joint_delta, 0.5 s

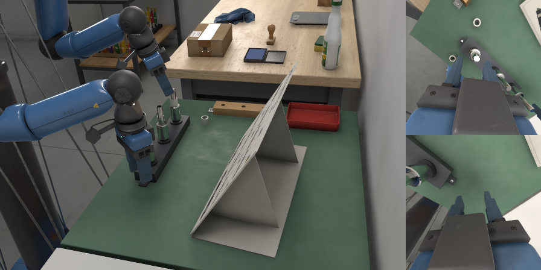R joints -18 -6 112 0 -107 -31, 380 -120 92, 0 0 -100, 75 -66 0, 46. L joints -11 -21 135 -11 -100 38, 346 210 153, 26 15 -95, 51 -86 0, 46. Torso joints 761. Base. Camera 743 -810 669, -23 81 -54, 97 24 -7

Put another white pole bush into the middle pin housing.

R501501499500500499500 L624381452570699270500 B500500500
